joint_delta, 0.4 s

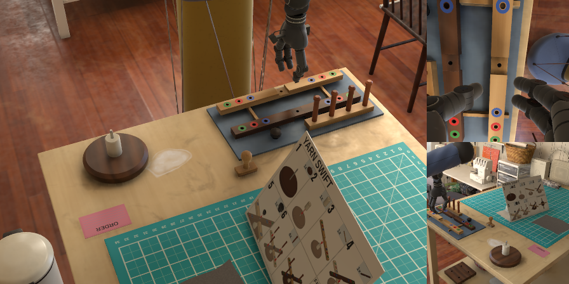R joints 108 7 -108 111 -69 11 -1, 604 133 1007, 0 0 -100, -97 -25 0, 46, tips 0 -35 176, 15 33 178, -15 33 178. Torso joints 742. Base. Camera 2104 -315 2163, -72 9 -69, 15 99 -2

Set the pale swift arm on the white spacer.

R484487496494506484506499t500500501i500500500m500499500 B500500500
